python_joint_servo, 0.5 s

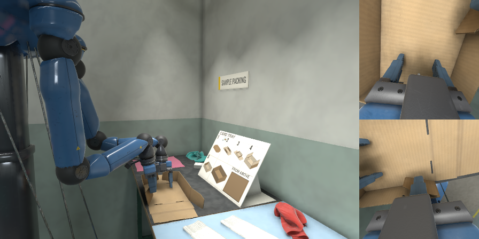R joints -33 -3 106 -5 -96 39, 392 -39 56, 14 -2 -99, -13 -99 0, 0. L joints -13 9 83 15 -92 -85, 475 68 18, -4 -26 -97, -99 14 0, 69. Torso joints 742. Base. Camera 155 -942 462, 38 92 -10, 93 -38 -1
right.servo_j([-0.573, -0.054, 1.848, -0.095, -1.684, 0.689])
right.gripper.move(0.000)
left.servo_j([-0.218, 0.163, 1.456, 0.263, -1.598, -1.479])
left.gripper.move(0.069)
torso.move(0.742)
base.move(0.000, 0.000, 0.000)

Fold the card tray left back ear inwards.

right.servo_j([-0.544, -0.052, 1.850, -0.086, -1.687, 0.661])
left.servo_j([-0.217, 0.166, 1.428, 0.264, -1.583, -1.484])
left.gripper.move(0.070)
